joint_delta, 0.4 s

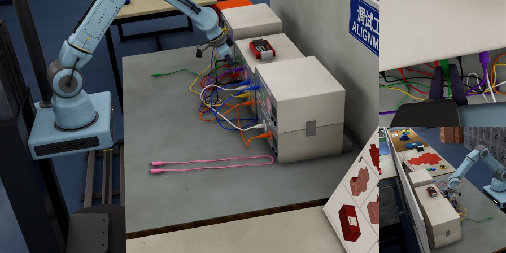R joints -15 38 -9 96 -2 28 -1, 668 87 124, 39 0 -92, -1 -100 -1, 11. Torso joints 486. Base. Camera 380 -1637 889, 5 86 -51, 99 -13 -11

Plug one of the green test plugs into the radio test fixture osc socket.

R509520505462497515490489 B500500500
